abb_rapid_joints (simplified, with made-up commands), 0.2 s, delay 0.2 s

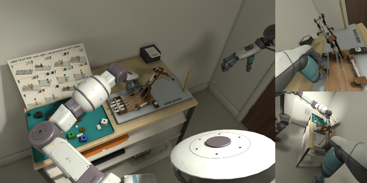R joints -22 127 52 65 149 -82 -83, 804 -449 223, 0 1 -100, 9 100 1, 119, tips 21 -14 152, 30 130 154, 6 130 155. L joints 110 48 -71 99 73 -62 13, 829 158 61, 0 -1 -100, -80 60 -1, 16, tips 23 -37 153, 33 -72 153, 8 -75 153. Torso joints 292. Base. Camera -36 240 1015, 66 -9 -75, -10 -99 4
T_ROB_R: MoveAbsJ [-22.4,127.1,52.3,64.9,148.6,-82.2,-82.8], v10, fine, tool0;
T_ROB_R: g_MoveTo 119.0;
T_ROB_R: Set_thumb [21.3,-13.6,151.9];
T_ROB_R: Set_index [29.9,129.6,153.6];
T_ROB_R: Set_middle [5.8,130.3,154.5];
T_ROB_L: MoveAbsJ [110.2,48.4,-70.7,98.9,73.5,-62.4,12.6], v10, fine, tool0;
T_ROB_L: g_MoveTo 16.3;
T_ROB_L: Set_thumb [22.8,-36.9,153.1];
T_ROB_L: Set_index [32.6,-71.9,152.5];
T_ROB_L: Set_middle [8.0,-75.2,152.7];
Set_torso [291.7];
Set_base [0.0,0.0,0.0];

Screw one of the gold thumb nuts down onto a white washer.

T_ROB_R: MoveAbsJ [-22.5,127.1,52.3,64.7,148.7,-82.2,-82.9], v10, fine, tool0;
T_ROB_R: Set_thumb [21.2,-13.5,151.9];
T_ROB_R: Set_index [30.0,129.5,153.6];
T_ROB_R: Set_middle [5.7,130.2,154.5];
T_ROB_L: MoveAbsJ [109.7,46.5,-68.8,92.7,87.6,-63.7,-13.6], v150, fine, tool0;
T_ROB_L: g_MoveTo 0.1;
T_ROB_L: Set_thumb [23.7,-65.9,143.1];
T_ROB_L: Set_index [31.6,-64.9,150.2];
T_ROB_L: Set_middle [7.7,-64.9,148.6];
Set_base [-0.1,0.0,0.0];
